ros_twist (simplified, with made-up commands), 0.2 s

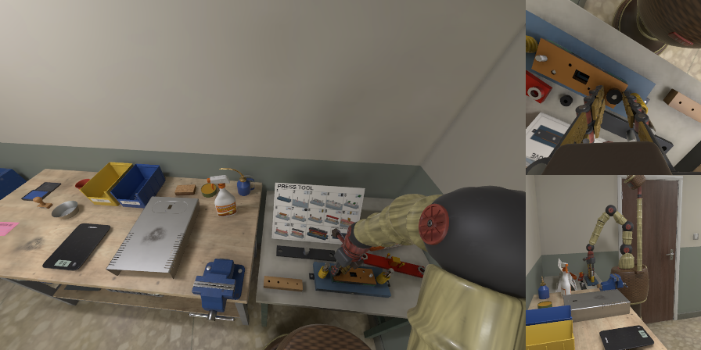R 377 -102 936, 0 0 -100, -48 88 0, 33. Base. Camera 58 194 1752, 73 3 -68, 5 -100 0

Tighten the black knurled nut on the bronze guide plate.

twist: {linear: {x: -0.003, y: -0.001, z: 0.000}, angular: {x: 0.00, y: 0.00, z: 2.00}}
gripper: {position: 0.033}
cmd_vel: {linear: {x: 0.000, y: 0.000}, angular: {z: 0.00}}
